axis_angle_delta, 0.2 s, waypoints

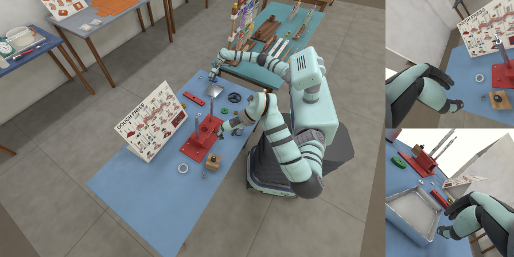R 642 -365 64, 18 37 -91, 41 82 41, 24, tips 13 21 105, 18 57 105, 3 58 105. L 498 309 383, 0 0 -100, -93 -37 0, 33, tips 12 -17 104, 17 -62 105, 4 -62 105. Base. Camera 531 710 1019, 15 -53 -83, -98 -20 -5

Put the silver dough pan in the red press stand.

right position: -2.7 0.0 0.1; gripper: 2.4; thumb: 0.0 0.0 0.0; index: 0.0 0.0 0.0; middle: 0.0 0.0 0.0
left position: 0.0 0.0 0.0; rotation: -0.32 -0.45 -0.83 0.2; gripper: 3.3; thumb: 0.0 0.0 0.0; index: 0.0 0.0 0.0; middle: 0.0 -0.1 0.0
base: 0.0 -0.1 0.1
